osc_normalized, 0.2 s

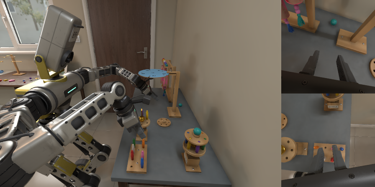R 490 -187 158, 41 13 -90, 29 -96 0, 21. L 558 289 78, 72 9 -69, 13 -99 0, 42. Base. Camera 527 -586 513, -9 90 -42, 100 9 -1

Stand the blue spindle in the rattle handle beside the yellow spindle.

[0.012, -0.164, -0.233, 0.001, -0.005, 0.034, 0.62, 0.000, 0.000, 0.000, 0.000, 0.000, 0.000, 0.23, 0.000, 0.000, 0.000]
